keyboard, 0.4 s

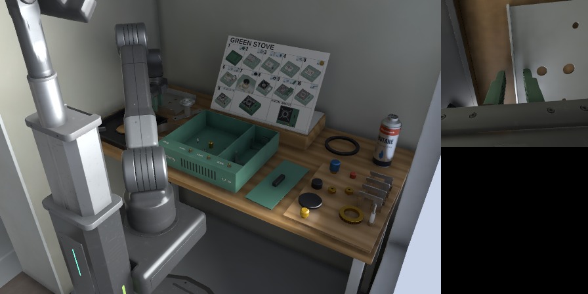R -282 807 1558, 0 100 0, 52 0 86, 26. Base. Camera 829, -1 55 84, 100 1 0

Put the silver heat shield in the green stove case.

> d1 f2 x26
